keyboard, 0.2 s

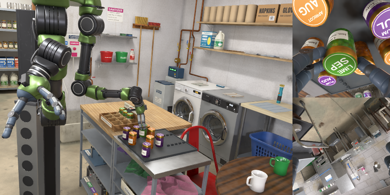R -265 245 607, 30 57 -76, 90 -43 4, 126, tips 0 -75 146, 12 74 147, -12 74 147. L 31 579 1520, 26 97 -2, 10 0 100, 42, tips 0 29 145, 12 -30 147, -12 -29 147. Base. Camera 1549, 2 25 97, 100 -8 0

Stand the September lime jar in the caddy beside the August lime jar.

L> a5 r37 w19 q7 x14
